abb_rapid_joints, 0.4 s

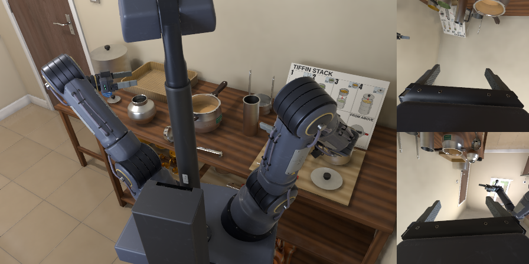R joints 43 -17 -3 140 65 82 34, 298 -187 389, 57 81 -15, -82 54 -19, 110. L joints 63 18 14 93 63 90 65, 434 386 391, 60 -80 -9, 78 60 -16, 110. Torso joints 587. Base. Camera -553 -224 1012, 73 26 -63, 28 -96 -7
T_ROB_R: MoveAbsJ [42.7,-17.4,-3.2,139.9,64.7,82.1,34.1], vmax, fine, tool0;
T_ROB_R: g_MoveTo 110.0;
T_ROB_L: MoveAbsJ [63.1,18.0,13.8,93.1,62.9,90.4,64.6], vmax, fine, tool0;
T_ROB_L: g_MoveTo 110.0;
Set_torso [586.5];
Set_base [0.0,0.0,0.0];

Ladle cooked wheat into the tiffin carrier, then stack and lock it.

Set_base [43.0,107.7,-5.6];
